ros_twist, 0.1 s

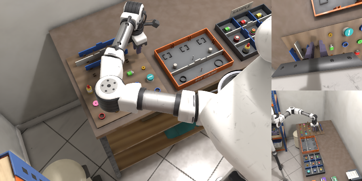R 747 -56 81, -1 0 -100, -97 25 1, 18. Base. Camera 122 418 1085, 41 -29 -87, -65 -76 -5

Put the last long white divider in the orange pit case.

twist: {linear: {x: 0.171, y: 0.149, z: 0.001}, angular: {x: 0.00, y: 0.00, z: 0.00}}
gripper: {position: 0.018}
cmd_vel: {linear: {x: 0.000, y: 0.000}, angular: {z: 0.00}}
